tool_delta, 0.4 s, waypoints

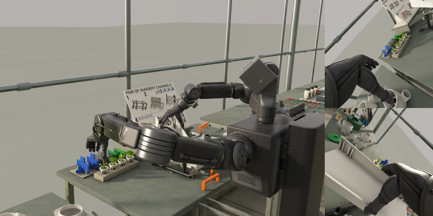R 55 486 1557, -1 100 0, -99 0 -17, 81, tips 12 -13 101, 18 96 100, 3 95 103, -10 95 99, -24 88 86. L -224 488 1210, -6 99 12, 47 14 -87, 81, tips 13 10 103, 18 -89 104, 3 -90 105, -11 -90 102, -24 -88 86. Base. Camera 1545, 0 24 97, 100 -2 0

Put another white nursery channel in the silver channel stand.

R390430490500500557500t499516503i500490504m501488502r500496501l500500500 L500500500499500498500 B500500500
